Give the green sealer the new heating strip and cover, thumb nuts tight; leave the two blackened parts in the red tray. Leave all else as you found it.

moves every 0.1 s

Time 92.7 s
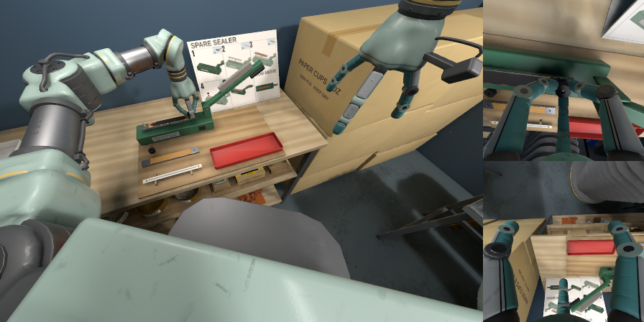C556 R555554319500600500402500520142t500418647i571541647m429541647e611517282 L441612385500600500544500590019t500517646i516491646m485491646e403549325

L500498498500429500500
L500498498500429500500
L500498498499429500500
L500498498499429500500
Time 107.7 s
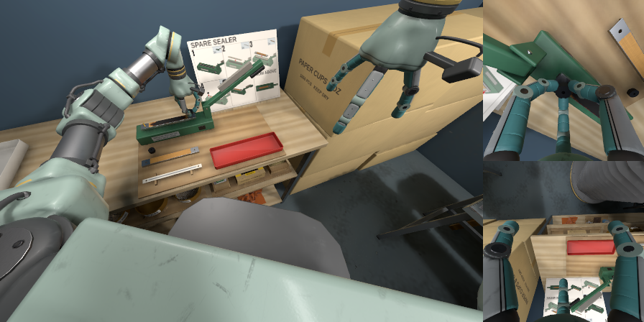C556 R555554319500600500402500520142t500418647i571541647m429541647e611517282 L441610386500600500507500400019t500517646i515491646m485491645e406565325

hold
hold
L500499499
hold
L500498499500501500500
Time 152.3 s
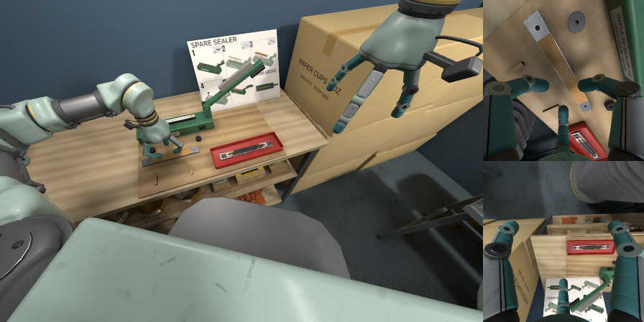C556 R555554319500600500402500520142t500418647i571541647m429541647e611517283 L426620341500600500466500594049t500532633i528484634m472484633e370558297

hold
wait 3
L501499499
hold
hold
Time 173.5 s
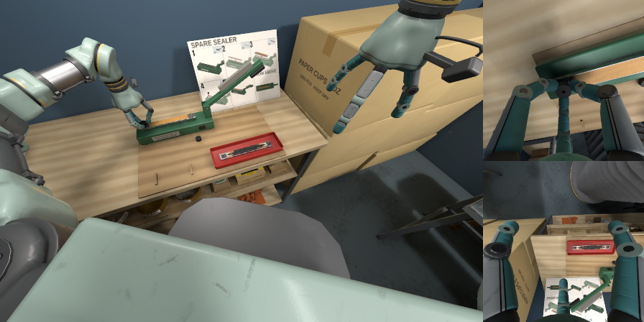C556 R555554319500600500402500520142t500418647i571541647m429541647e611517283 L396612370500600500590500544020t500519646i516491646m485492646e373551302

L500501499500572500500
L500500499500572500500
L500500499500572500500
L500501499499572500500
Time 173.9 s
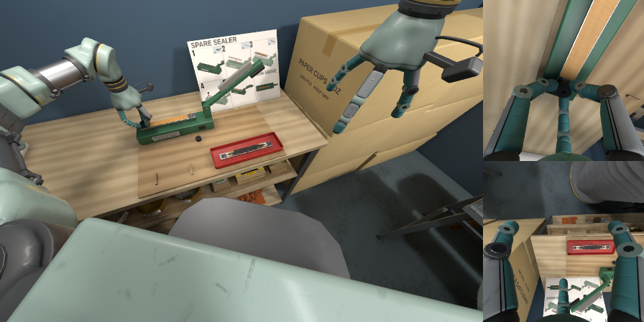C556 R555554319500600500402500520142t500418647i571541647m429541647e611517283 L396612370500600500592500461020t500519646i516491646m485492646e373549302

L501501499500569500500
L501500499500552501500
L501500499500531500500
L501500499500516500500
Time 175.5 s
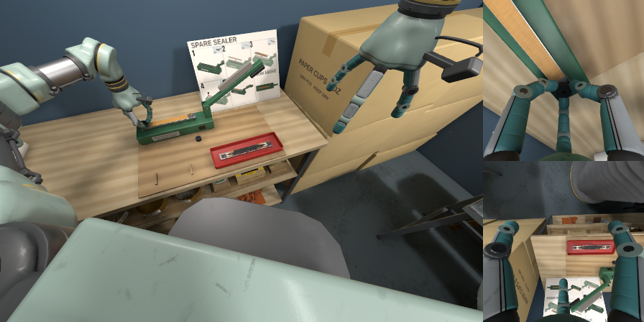C556 R555554319500600500402500520142t500418647i571541647m429541647e611517283 L396612370500600500527500404020t500519646i515491646m485492646e374547303

L502501499500509500500e508473507
L501500498500507500500e508468505
L500500498
hold
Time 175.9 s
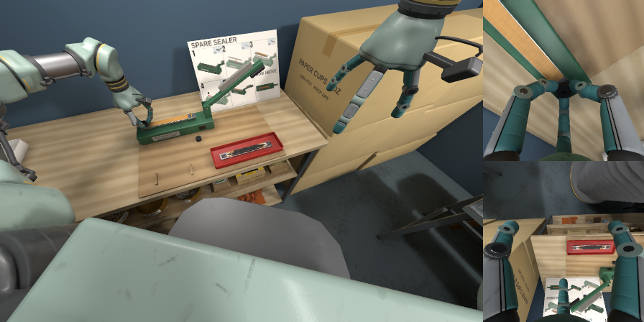C556 R556554319500600500402500520142t500418647i571541647m429541647e611517283 L396612370500600500520500402020t500519646i515491645m484492646e376538304

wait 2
L500500498t500491496i492506496m511505495
L501499498t500497499i497502499m503502499
L501498498t500501500i501500500m499500500
L501498498500496500500t500502500i502499500m498499500
L501498498500476500500t500503500i503499500m497499500
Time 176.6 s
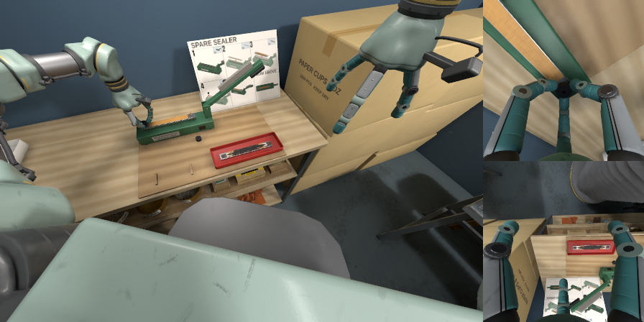C556 R555554319500600500402500520142t500418647i571541647m429541647e611517283 L396612370500600500521500402024t500520646i516490646m482491646e376538304

L501498498500453500500t500503500i502499500m498499500
L501498498500436500500t500502500i502499500
L500498498500430500500t500502500i502499500m498498500
L500498498500429500500i502499500
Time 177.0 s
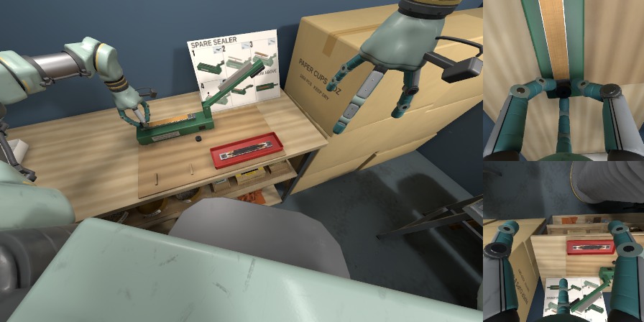C556 R555554319500600500402500520142t500418647i571541647m429541647e611517283 L396612370500600500576500435029t500523646i519489646m480490646e375539303

L500498498500429500500i502499500
L501498499500429500500m499498500
L501498499500429501500
L501498499500428501500t500501501i501499501
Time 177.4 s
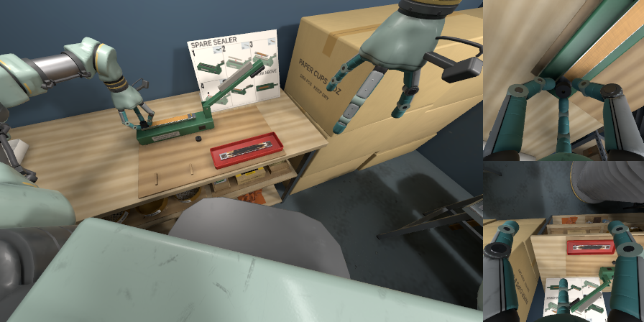C556 R555554319500600500402500520142t500418647i571541647m429541647e611517283 L396612370500600500599500515032t500524646i521488646m479488646e375541303

L501498498500428501500e502501502
L501499498500428500500
L501498499500429500500
L501498499500429500500
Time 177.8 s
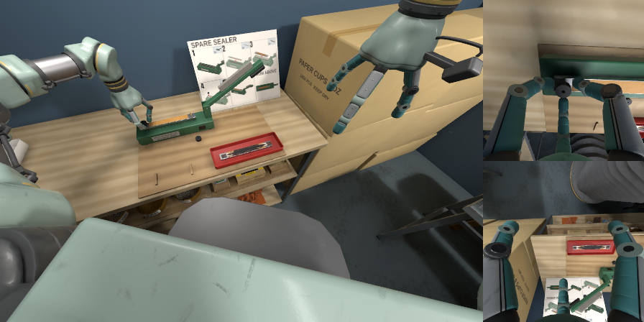C556 R556554319500600500402500520142t500418647i571541647m429541647e611517283 L396612370500600500553500585034t500525647i522487647m478487646e375542303

L501498499500429500500
L501498498500429500500
L501498498500429501500
L500498498500429501500
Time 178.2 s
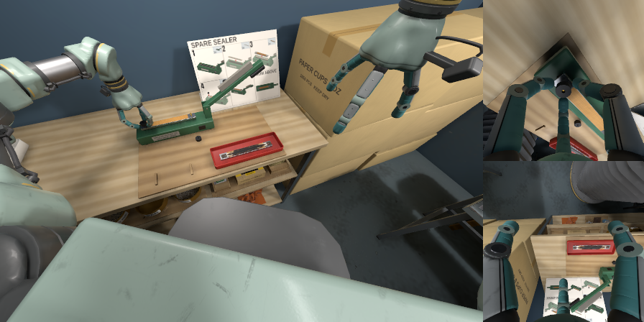C556 R556554319500600500402500520142t500418647i571541647m429541647e611517283 L397611370500600500470500595034t500525647i522487647m478487646e374544303

L500499499500428501500
L501499499500428500500
L501499499500428500500e502504502
L501498499500429500500
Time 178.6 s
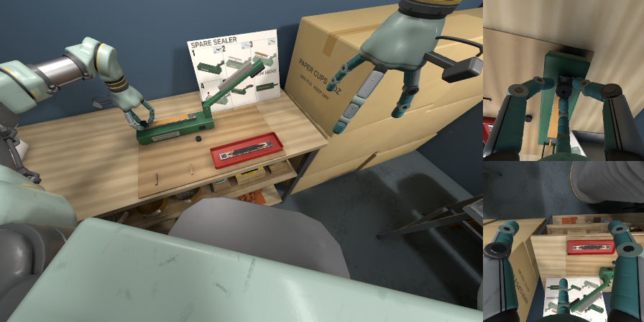C556 R555554319500600500402500520142t500418647i571541647m429541647e611517283 L397612370500600500408500539034t500525647i522487647m478487646e374546303

L500498499500429500500
L501498499500429500500
L501498498500429500500
L501498498500429500500
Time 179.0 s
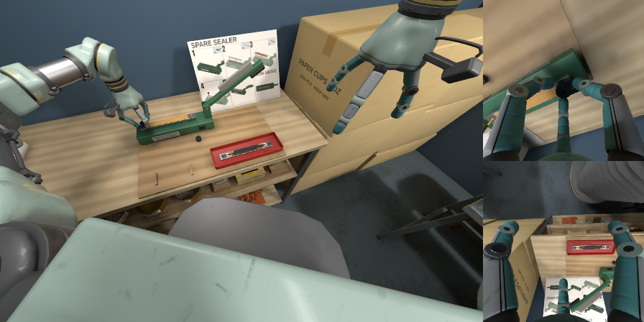C556 R555554319500600500402500520142t500418647i571541647m429541647e611517283 L396612370500600500410500455034t500525647i522487647m478487646e374547303

L501498498500429500500e502504502
L501498499500428500500
L501498499500432500500
L501499499500448500500
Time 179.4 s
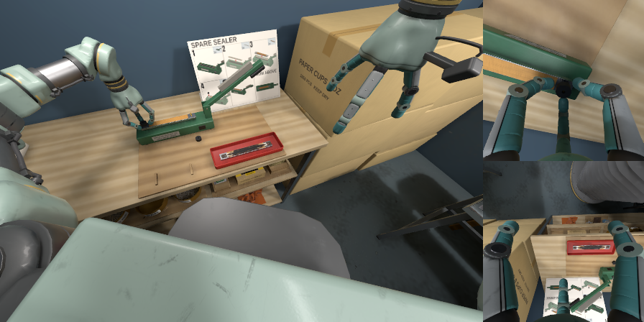C556 R556554319500600500402500520142t500418647i571541647m429541647e611517283 L396612370500600500475500403034t500525647i522487647m478487646e374549302

Re499500501 L501498499500467500500e503508503
Re499500501 L501498499500481501500e503519503
L501498499500486501500e504527502
L501499498500487500500e506533504
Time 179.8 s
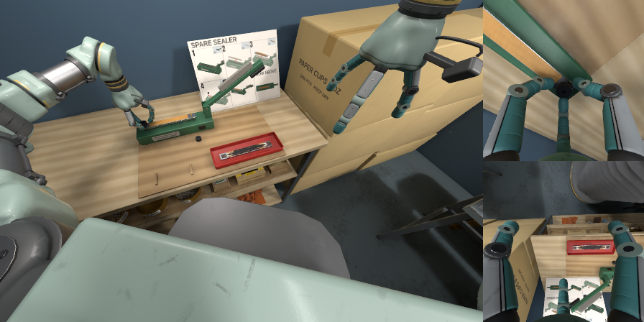C556 R555554319500600500402500520142t500418647i571541647m429541647e611517283 L397611370500600500508500400034t500525647i522487647m478487646e374554303

L500499498500487500500e506530502
L500498498500487500500e508528504
L500498499500487500500e508524503
L501498499500487500500e509521505
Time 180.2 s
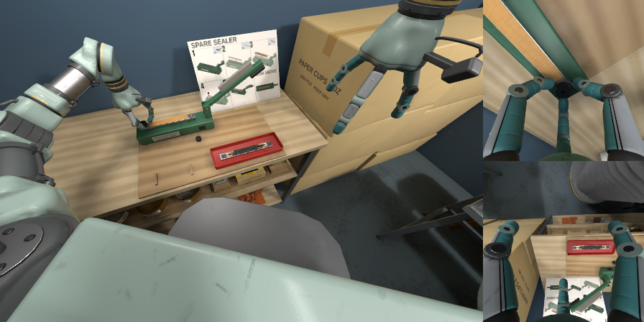C556 R555554319500600500402500520142t500418647i571541647m429541647e611517282 L396612370500600500524500403034t500525647i522487647m478487646e376564303

L501498499500488500500
L501498499500490500500
L500498498500492500500
hold
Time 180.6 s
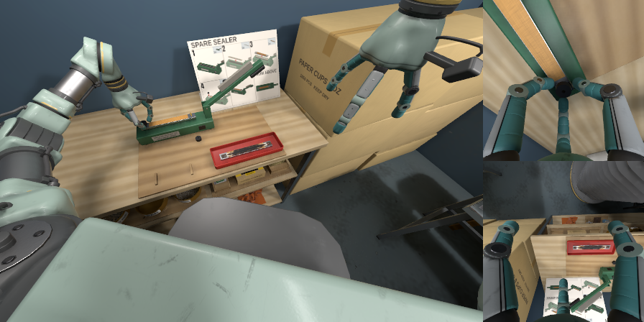C556 R556554319500600500402500520142t500418647i571541647m429541647e611517282 L396611370500600499536499407034t500525647i522487647m478487646e377568303

hold
L501498499
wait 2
Lt500494500i495503500m504502501
L501498499
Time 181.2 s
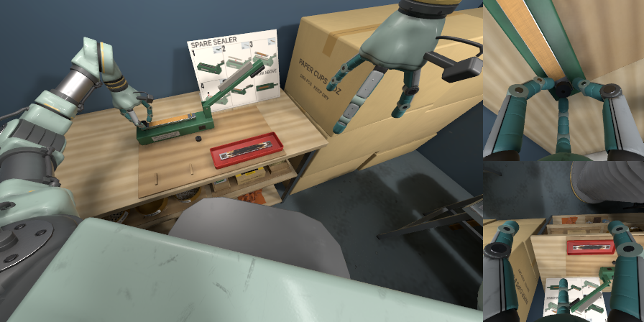C556 R555554319500600500402500520142t500418647i571541647m429541647e611517282 L396612370500600499538499407032t500524647i521488647m479488647e377569304

L501498499501500501500t500494500i495503500m504502500
Lt500494500i495503500m505503500
Lt500499499i495503499m505503499
L501499499500500500500i499501499m505503499
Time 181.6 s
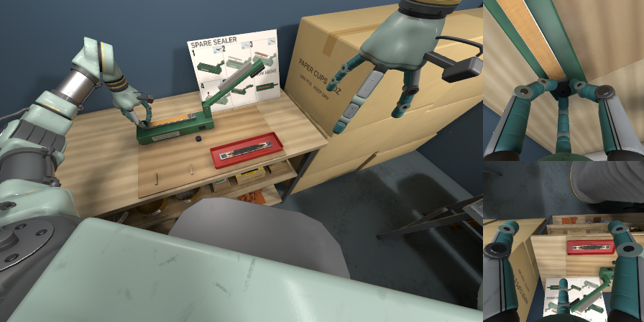C556 R555554319500600500402500520142t500418647i571541647m429541647e611517283 L396611370500600500538500407022t500519648i516490648m483490647e378569304

Lt500494497i494504497m505503497
L501499499500504500500t500488496i488507494m510506495
L501498498500524500500t500487495i487508493m511507493
L501498499500547500500
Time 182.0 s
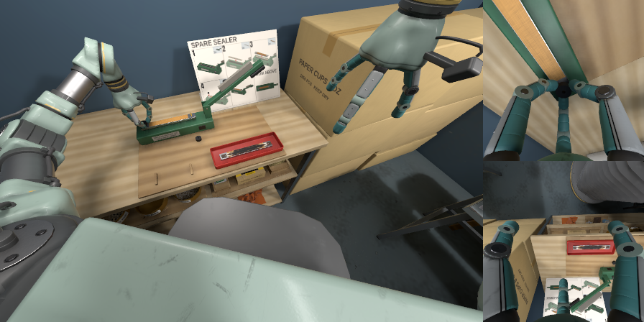C556 R555554319500600500402500520142t500418647i571541647m429541647e611517283 L397612370500600500530500405020t500518647i515490647m484491647e378569304

L501498499500564500500m512506494
L501498499500570500500e496481500
L500498499500571500500i488509494m513506494
L500498499500571500500t500487494i487510492m515507492
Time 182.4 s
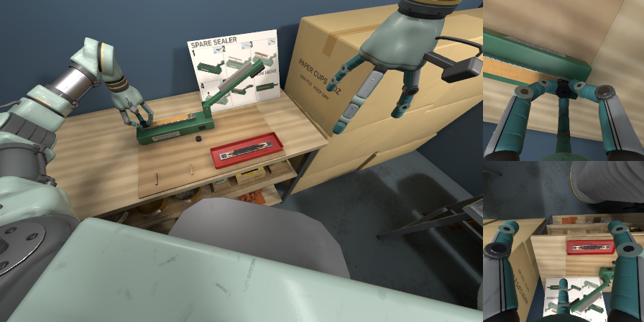C556 R555554319500600500402500520142t500418647i571541647m429541647e611517283 L397612370500600500453500412020t500518647i515490647m484491646e376563303

L501498499500571500500t500486493i485511491m516508491
L501498499500571500500t500485493i484512490m517509491
L501498499500571499500
L501498499500571499500
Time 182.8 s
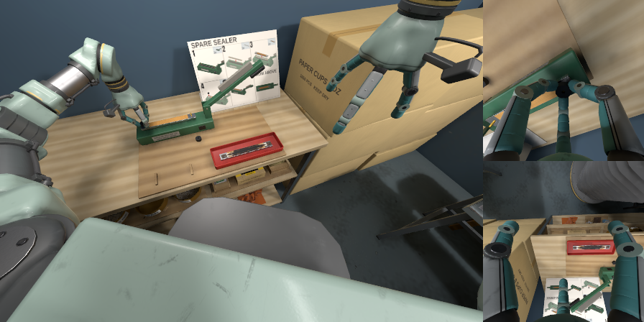C556 R556554319500600500402500520142t500418647i571541647m429541647e611517283 L396612370500600500402500478019t500518647i515491647m485491646e375560303

L501498499500571500500
L501498499501571500500
L501498499501572500500
L501498499500572500500
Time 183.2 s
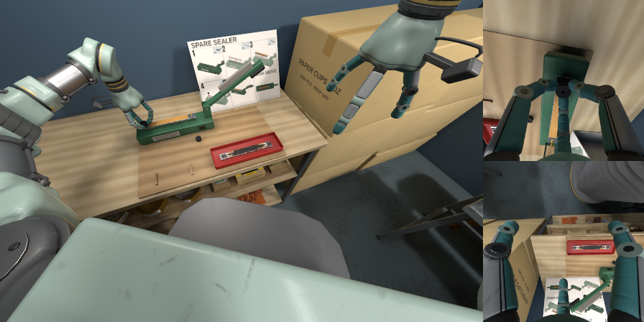C556 R556554319500600500402500520142t500418647i571541647m429541647e611517283 L396612370500600500420500560019t500517647i515491647m485491646e374557303

L501498498500571500500
L501498499500571500500
L501498498500571500500
L501498498500571500500
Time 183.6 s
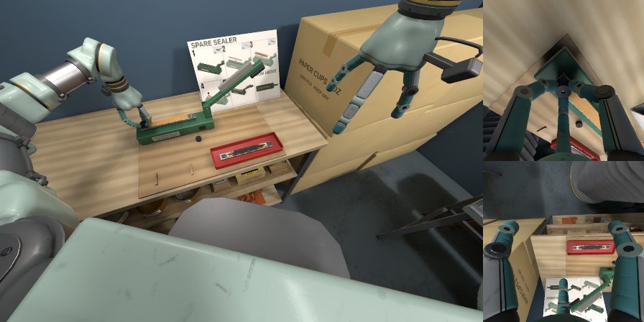C556 R556554319500600500402500520142t500418647i571541647m429541647e611517282 L396612370500600500493500600019t500517647i515491647m485491646e374554303

L501498499500571500500
L501498499500571500500
L501498499500572500500
L501498498500572500500
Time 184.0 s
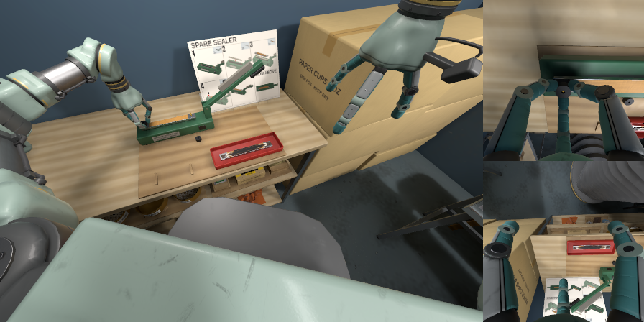C556 R556554319500600500402500520142t500418647i571541647m429541647e611517282 L396612370500600500571501570019t500517647i515491647m485491646e374552303

L501498499500572500500
L501498498500571499500
L501498499500571500500
L501498499500571500500
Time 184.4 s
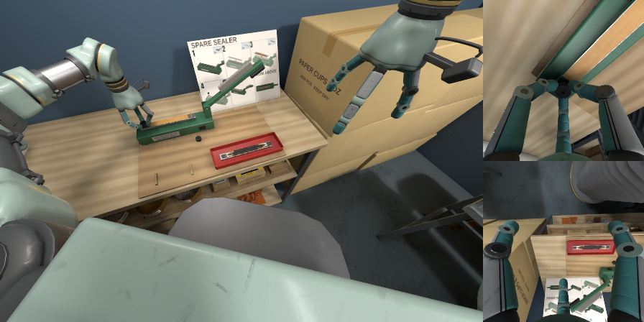C556 R556554319500600500402500520142t500418647i571541647m429541647e611517282 L397612370500600500600500491019t500517647i515491647m484491646e374549303

L501498499500571500500
L501498499500568500500
L501498499500551500500
L501498499500531500500
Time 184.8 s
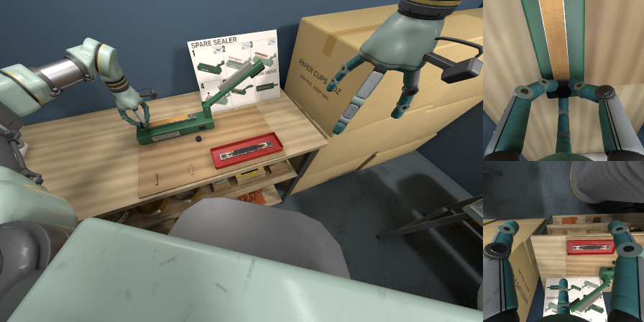C556 R556554319500600500402500520142t500418647i571541647m429541647e611517283 L397612370500600500564500423019t500517647i515491647m484491646e374548303

L501498499500516500500t500490496i489510494m512506494
L501498499500510500500
L501498499500509500500
L501498499500509500500t500489495
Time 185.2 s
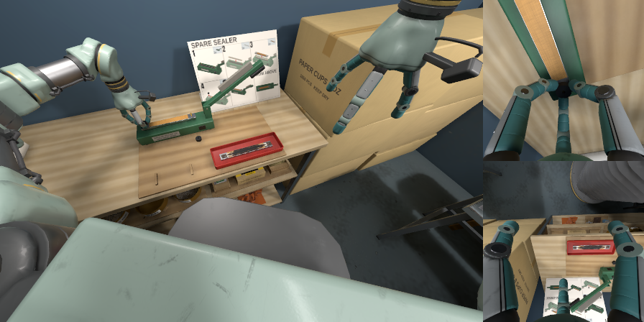C556 R556554319500600500402500520142t500418647i571541647m429541647e611517283 L397612370500600500549500413020t500518647i515491647m484491646e374547303

L501498499501509500500
L501498499501509500500
L501498498500509500500t500488495m513506494
L501498499500509500500t500487494i486510492m514507493
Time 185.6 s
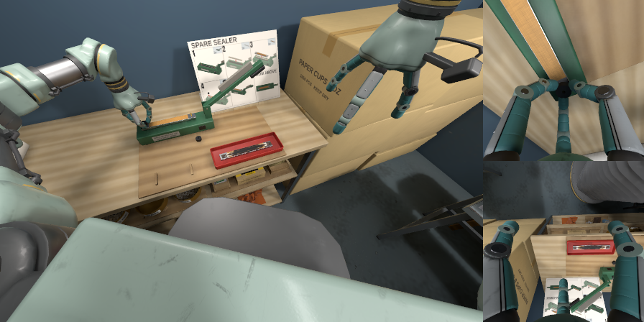C556 R556554319500600500402500520142t500418647i571541647m429541647e611517283 L397612370500600500540500408020t500518647i515491647m484491646e374547303

L501498499500509500500t500488495i488510493m513507494
L501498499500509500500
L501498499500509500500i487510493m514507493
L503499499500510500500t500487494i486510492e505491505
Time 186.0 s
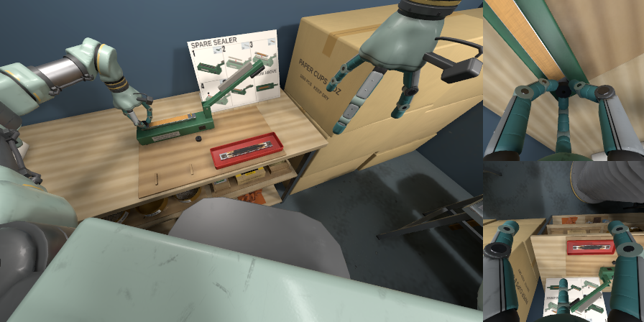C556 R556554319500600500402500520142t500418647i571541647m429541647e611517283 L396612370500600500529500404020t500518647i515491647m484491647e374547303

L503499499500510500500e507475505
L501498498500508500500t500486494i486511492m515508492e507471504
Lt500485493i485512491m518509490
L500498499t500487494i488511492m515507492
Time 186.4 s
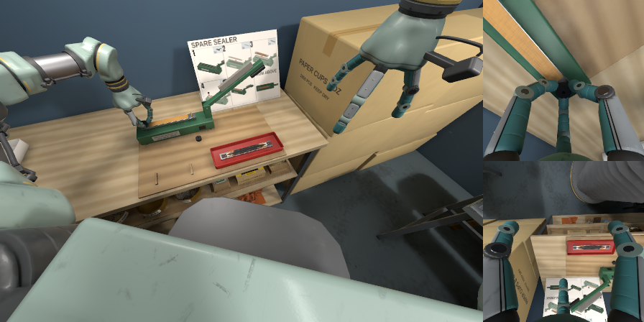C556 R556553319500600500402500520142t500418647i571541647m429541647e611517283 L397612370500600500520500402019t500517647i515491647m484491647e376539304

hold
Li487512492m516508492
Lt500485493i485512490m517509490
Lt500493497i492506496m509505496
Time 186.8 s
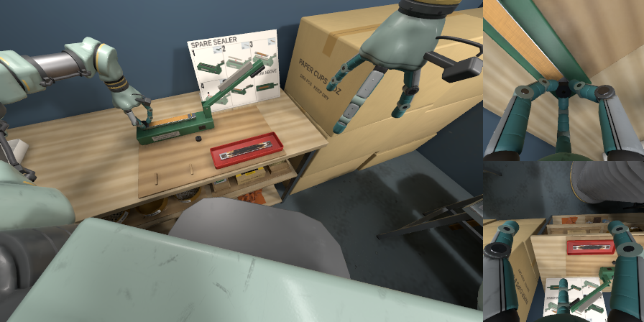C556 R556554319500600500402500520142t500418647i571541647m429541647e611517283 L396612370500600500520500402021t500519647i516491647m484491647e376539304

Lt500501500i499500500m499500500
Lt500501500i501499500m498499500
Lt500502500i502499500m498498500
L501499498501487500500t500503500i503498500m497498500
L501499498500464500500t500506500i505497500m495497500
L501499498500443500500t500505499m497498500
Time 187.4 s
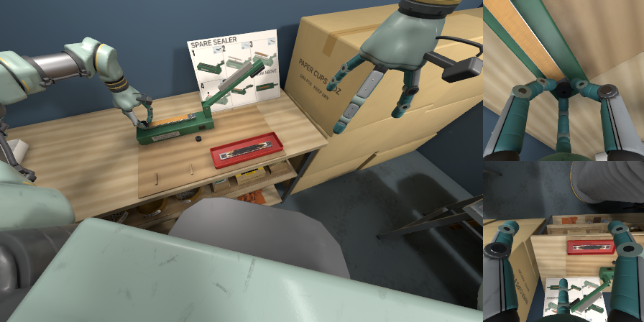C556 R555554319500600500402500520142t500418647i571541647m429541647e611517282 L396612370500600500534500406029t500523647i519489647m480489647e375539303

L501498498500432500500t500502499
L501498498500429500500
L500498499500429500500
L500498499500429500500
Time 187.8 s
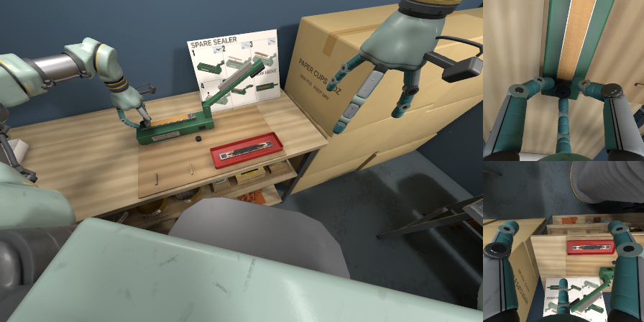C556 R555554319500600500402500520142t500418647i571541647m429541647e611517282 L396612370500600500593500462034t500525646i522487647m479488647e375541303

L501498499500429500500
L501498498500429501500
L501498498500429500500e502502503
L501498499500428500500
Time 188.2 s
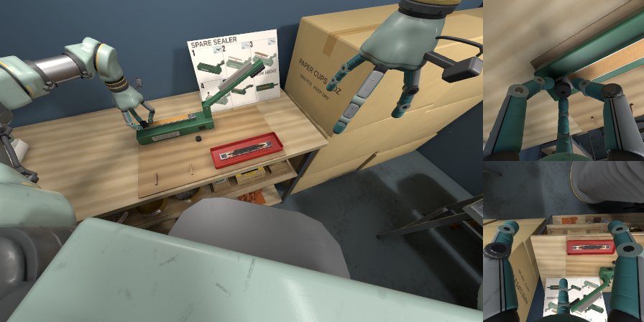C556 R555554319500600500402500520142t500418647i571541647m429541647e611517282 L396612370500600500589500545034t500525646i522487647m479488647e375542303

L501498499500428500500
L501498499500428500500
L501498498500429500500
L500499498500429500500
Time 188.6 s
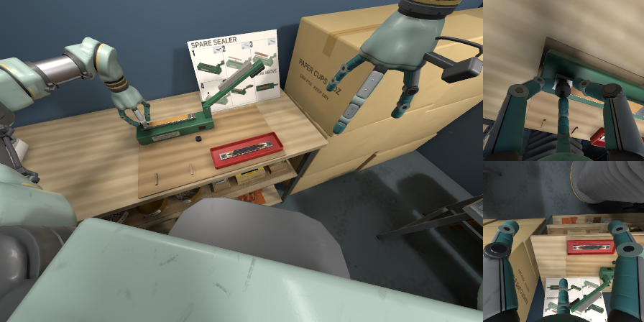C556 R555554319500600500402500520142t500418647i571541647m429541647e611517282 L397612370500600500523500597034t500525646i522487647m479488647e374544303

L500499498500429500500
L501498499500429500500
L501498499500429500500
L501498499500428500500e503502504
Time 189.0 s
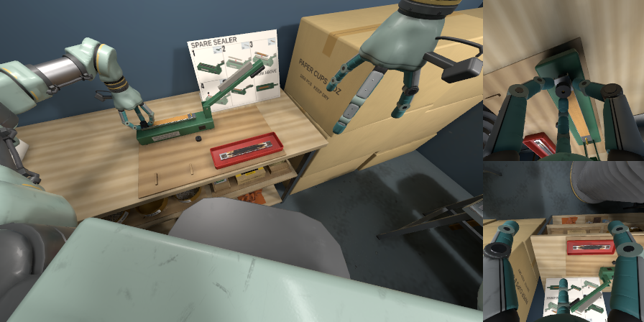C556 R556554319500600500402500520142t500418647i571541647m429541647e611517282 L397612370500600500441500581034t500525646i522487647m479488647e374546303

L501498498500428500500
L501498499500429500500
L501498498500429500500
L501499499499429500500
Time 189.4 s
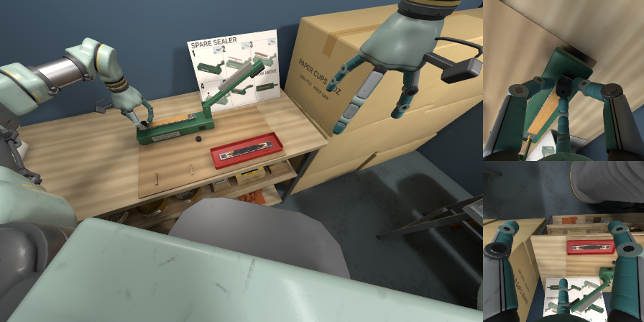C556 R555554319500600500402500520142t500418647i571541647m429541647e611517283 L396612370500600500400500508034t500525646i522487647m479488647e374547302

L501498499500428500500
L501498499500429500500
L501498498500429500500
L500498498500429500500
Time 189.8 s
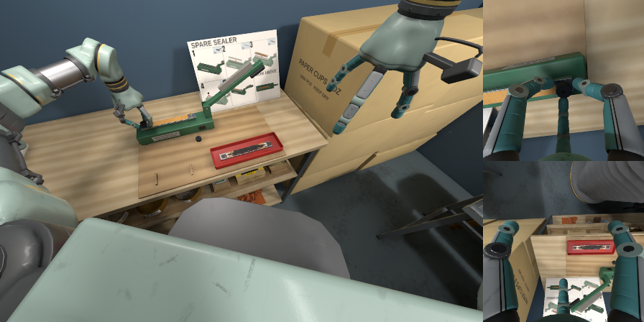C556 R556554319500600500402500520142t500418647i571541647m429541647e611517282 L397612370500600500429500429034t500525646i522487647m479488647e374549302

L500498499500428500500
L501498499500438500500
L501499499500456500500
L502498499500473500500e504516503
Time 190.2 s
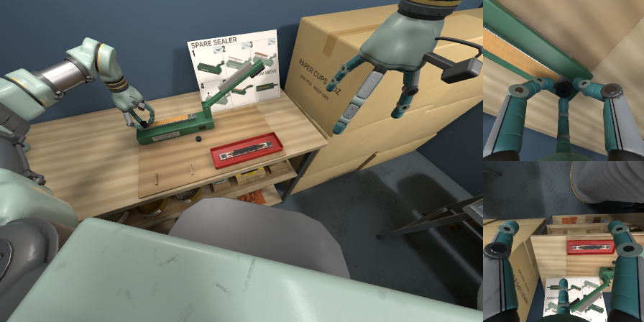C556 R556554319500600500402500520142t500418647i571541647m429541647e611517283 L396612370500600500496500400034t500525646i522487647m479488647e374552303

L501498499500481500500e505528503
L501498498500483500500e507536504
L500499498500483500500e508535503
L500499498500483500500e510533504
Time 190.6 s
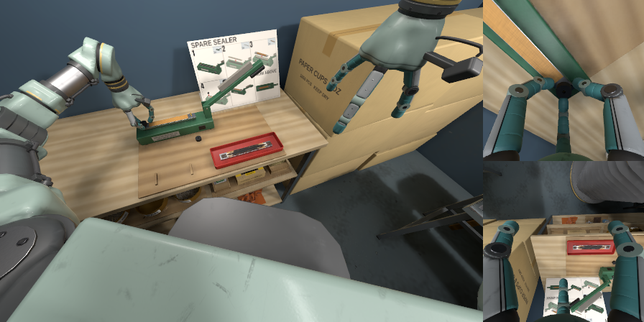C556 R555554319500600500402500520142t500418647i571541647m429541647e611517282 L397612370500600500519500402034t500525646i522487647m479488647e375561303

L501498499500484500500
L501498499500486500500
L501498499501490500500
L501498498501494500500
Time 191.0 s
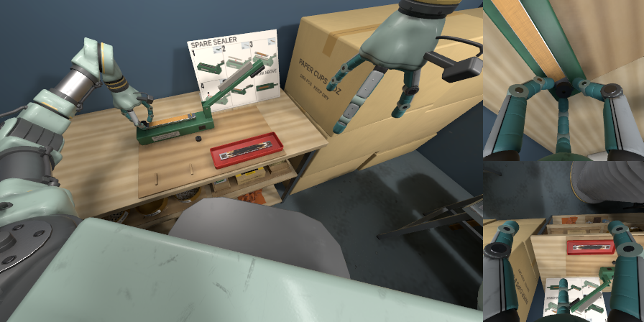C556 R555554319500600500402500520142t500418647i571541647m429541647e611517282 L396612370500600500536500407034t500525646i522487647m479488647e377569303

hold
L501498499500499501500
hold
hold
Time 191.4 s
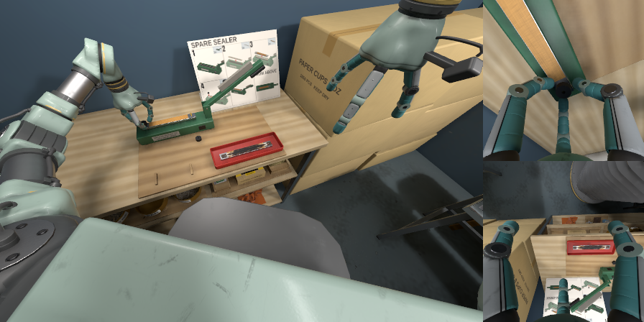C556 R555554319500600500402500520142t500418647i571541647m429541647e611517282 L397612370500600500538500408034t500525646i522487647m479488647e378570304

L500498499500500500500
hold
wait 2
Li498501499m501501500
L501498498t500495500i495503499m504503500
